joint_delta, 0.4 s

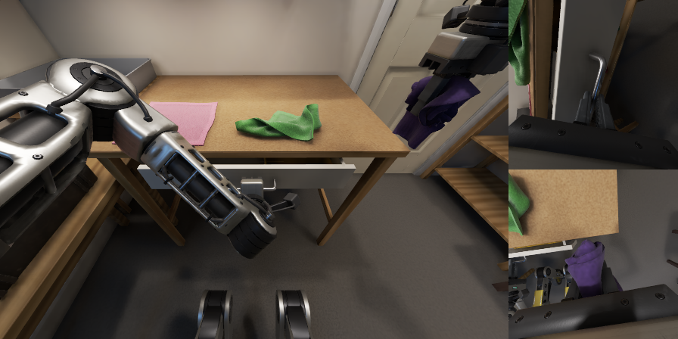R joints 116 60 -95 89 -78 108 25, 446 -352 249, -1 -1 -100, 9 -100 1, 23. L joints 94 2 -125 122 31 -95 45, 402 7 33, 82 2 -58, -58 -1 -82, 10. Torso joints 216. Base. Head 0 47. Camera 120 0 418, 68 0 -73, 0 -100 0

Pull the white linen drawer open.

R502499501499501502499497 L488503599599682505510490 T499 B500500500
